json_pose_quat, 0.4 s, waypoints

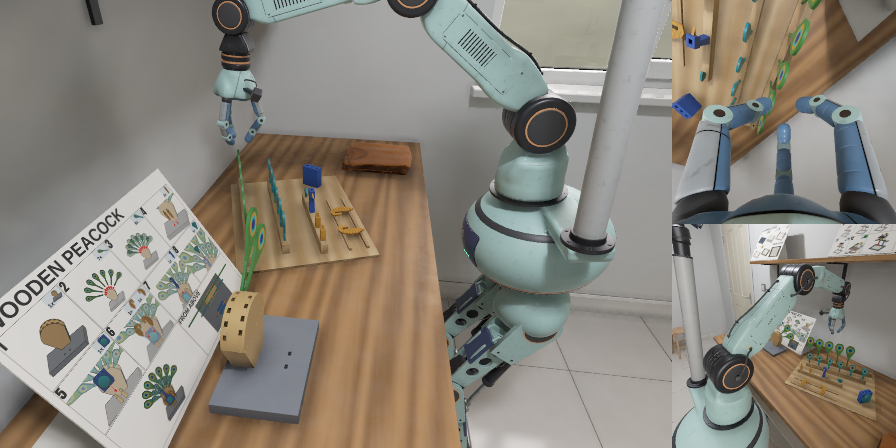R 631 18 263, 8 3 -100, 97 24 9, 32, tips 0 -24 146, 21 12 146, -21 12 146. Base. Camera 315 909 595, 8 -85 -52, -99 -10 2
{"arm": {"position": [0.631, 0.018, 0.263], "rotation": [0.023, 0.614, 0.788, 0.038], "gripper": 0.032, "thumb": [0.000, -0.024, 0.146], "index": [0.021, 0.012, 0.146], "middle": [-0.021, 0.012, 0.146]}, "base": [0.000, 0.000, 0.000]}

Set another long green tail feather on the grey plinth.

{"arm": {"position": [0.672, -0.084, 0.208], "rotation": [0.091, 0.571, 0.816, -0.006], "gripper": 0.033, "index": [0.022, 0.012, 0.146], "middle": [-0.021, 0.012, 0.147]}}
